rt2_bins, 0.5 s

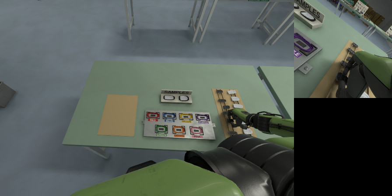R 254 -578 15, -4 3 -100, 96 -28 -4, 9, tips 18 29 107, 18 63 108, 6 44 70, -10 40 62. Base. Camera 116 -21 726, 52 -16 -84, -29 -96 0

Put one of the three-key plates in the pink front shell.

0 156 179 137 128 125 132 255 128 128 128 128 128 128 128 129 125 128 128 126 128 128 128
